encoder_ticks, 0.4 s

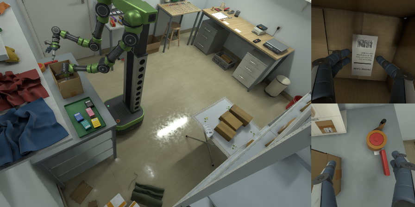R joints 36 11 99 53 -103 57, 571 -410 191, 57 0 -82, 0 -100 0, 126, tips 0 -75 145, 12 74 146, -12 74 147. L joints -38 28 52 35 -56 113, 525 -186 27, 7 0 -100, 1 -100 0, 62, tips 0 40 145, 12 -39 146, -12 -39 146. Torso joints 715. Base. Camera 698 1181 1333, -47 -43 -77, -80 58 16
2453,2172,3171,2652,876,2697,126,0,-75,145,12,74,146,-12,74,147,1615,2370,2641,2446,1415,3336,62,0,40,145,12,-39,146,-12,-39,146,715,0,0,2048

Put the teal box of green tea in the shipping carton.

2453,2172,3172,2652,876,2697,126,0,-76,145,12,73,147,-12,73,147,1615,2342,2826,2399,1283,3433,63,0,41,145,12,-39,146,-12,-39,146,715,0,0,2048
